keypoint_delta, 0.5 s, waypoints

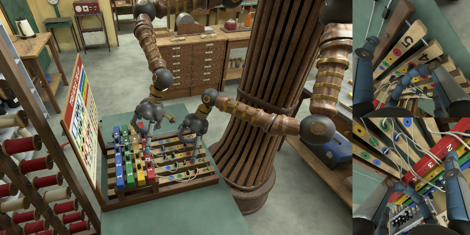R -158 656 697, -36 93 -10, -89 -38 -24, 0, tips 0 -6 163, 123 0 175, 0 8 164, -115 0 177. L 47 774 743, -37 93 -9, 89 38 24, 0, tips 0 6 163, 116 0 177, 1 -8 163, -116 0 177. Base. Camera 853, 0 63 77, 100 1 0

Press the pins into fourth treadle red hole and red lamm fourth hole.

R497500499501501501501501501t500493498i517500489m500504497r481500489 L498501501502500499502500499t500507498i521500487m499496498r475500486 B500500500
